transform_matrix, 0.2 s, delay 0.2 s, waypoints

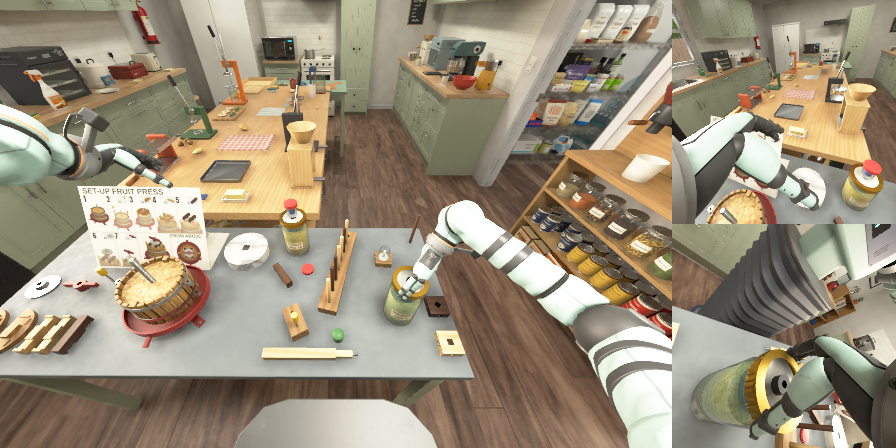R 409 -202 179, 12 14 -98, -73 68 1, 81, tips 11 -13 102, 18 89 104, 4 88 106. L 490 354 459, 41 -49 -77, -76 -64 0, 81, tips 13 10 103, 18 -89 104, 3 -89 105. Base. Head 0 42. Camera 90 1 698, 72 0 -69, 0 -100 0
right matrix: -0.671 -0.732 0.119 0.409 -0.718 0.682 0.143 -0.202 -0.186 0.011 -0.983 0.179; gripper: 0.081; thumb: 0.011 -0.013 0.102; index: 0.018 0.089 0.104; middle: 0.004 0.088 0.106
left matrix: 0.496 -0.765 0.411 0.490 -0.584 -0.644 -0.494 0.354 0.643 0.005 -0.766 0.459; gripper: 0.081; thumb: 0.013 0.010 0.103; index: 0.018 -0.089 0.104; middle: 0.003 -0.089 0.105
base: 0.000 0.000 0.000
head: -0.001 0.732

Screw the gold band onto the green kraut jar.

right matrix: -0.671 -0.732 0.118 0.409 -0.717 0.682 0.143 -0.202 -0.186 0.011 -0.983 0.184; gripper: 0.073; thumb: 0.011 -0.002 0.105; index: 0.017 0.080 0.107; middle: 0.005 0.081 0.107
left matrix: 0.494 -0.765 0.413 0.490 -0.584 -0.645 -0.494 0.354 0.644 0.003 -0.765 0.459
head: -0.003 0.731
